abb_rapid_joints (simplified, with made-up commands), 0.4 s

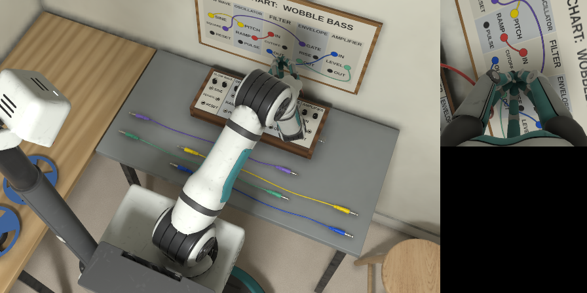R joints 13 49 111 -44 -71 85, 739 10 1049, 88 47 -7, 46 -83 32, 9, tips 0 -12 147, 12 -4 147, 8 10 147, -7 11 147, -10 -2 146. Torso joints 767. Base. Camera -238 -257 2347, 43 22 -88, 41 -91 -3
MoveAbsJ [13.2,49.3,110.7,-43.8,-71.2,84.9], v10, fine, tool0;
g_MoveTo 9.3;
Set_thumb [0.0,-11.9,146.5];
Set_index [12.1,-3.6,146.6];
Set_middle [7.6,10.1,146.7];
Set_ring [-7.3,11.2,147.2];
Set_little [-9.7,-2.2,145.5];
Set_torso [766.9];
Set_base [0.0,0.0,0.0];

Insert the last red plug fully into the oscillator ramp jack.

MoveAbsJ [12.4,48.5,113.8,-36.8,-70.7,81.4], v80, fine, tool0;
g_MoveTo 7.5;
Set_thumb [0.0,-12.4,146.3];
Set_index [11.6,-3.4,146.3];
Set_middle [7.4,9.2,146.4];
Set_ring [-7.0,9.9,146.4];
Set_little [-10.9,-3.4,146.7];
Set_base [-0.1,0.1,0.0];
